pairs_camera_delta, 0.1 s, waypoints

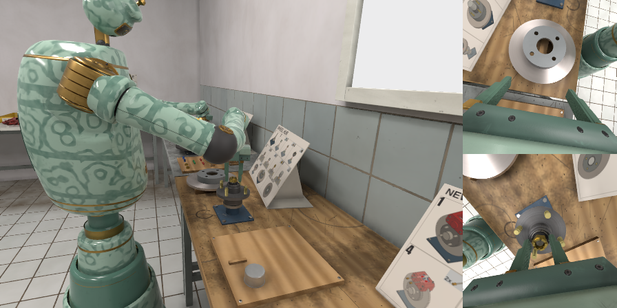R 7 87 970, -3 96 27, 100 3 2, 36. L -129 -31 1358, 13 97 -20, -96 7 -28, 110. Base. Camera 479, 2 -96 -27

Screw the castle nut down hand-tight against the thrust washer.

R: position x=-1 y=+0 z=+0 rotation rx=+0.8 ry=-38.6 rz=-11.4 | L: position x=+0 y=+0 z=+0 rotation rx=+0.0 ry=-0.5 rz=+0.6 | base forward=+0 left=+0 turn_left=+0.0
